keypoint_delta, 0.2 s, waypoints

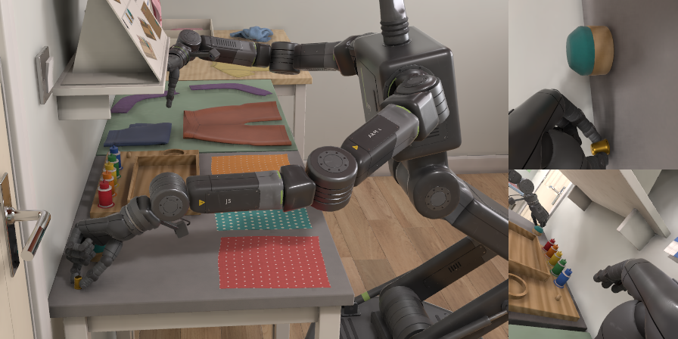R -255 569 1926, -22 82 -53, -32 -57 -76, 96, tips 15 -12 123, 21 106 124, 4 106 125, -13 107 122, -28 104 102. L -314 683 1154, -44 68 -58, 80 0 -60, 4, tips 15 -32 124, 16 -57 125, 6 -44 71, -10 -40 63, -21 -40 56. Base. Camera 1478, 0 38 93, 100 0 0

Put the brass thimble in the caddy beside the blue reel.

R500500500t500500500 L500500500496500503504500497t501488496i501511496m500500498r500500498l500500498 B500500500
